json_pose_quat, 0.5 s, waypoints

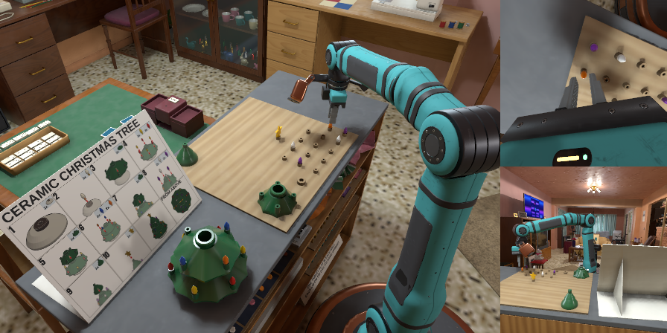R 415 -498 62, 0 0 -100, -39 92 0, 22. Camera 227 590 812, 31 -67 -67, -91 -41 -1
{"arm": {"position": [0.415, -0.498, 0.062], "rotation": [0.001, -0.198, 0.980, 0.000], "gripper": 0.022}}

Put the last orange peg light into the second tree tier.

{"arm": {"position": [0.416, -0.498, 0.034], "rotation": [0.000, -0.194, 0.981, 0.000]}}
